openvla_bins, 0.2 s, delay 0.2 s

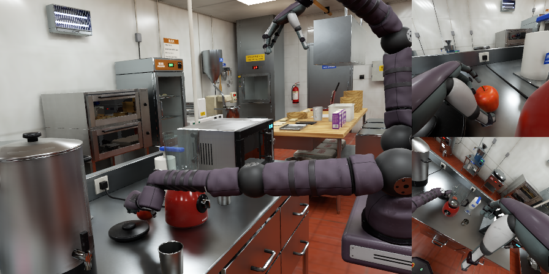R 275 -305 1101, 6 98 17, -86 -4 52, 114, tips 15 -24 137, 21 109 141, 4 109 141, -13 110 136, -28 111 118. L -248 290 1290, 6 61 79, 83 40 -38, 56, tips 15 7 139, 15 -91 140, 6 -35 80, -9 -32 70, -22 -31 63. Camera 537, -6 -98 -17

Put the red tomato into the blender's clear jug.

128 128 128 128 128 128 255 128 128 128 128 128 128 128 128 128 128 128 128 128 128 128 128 128 128 128 128 128 126 128 128 128 128 128 128 128 128 128 128 128 128 128 128 128
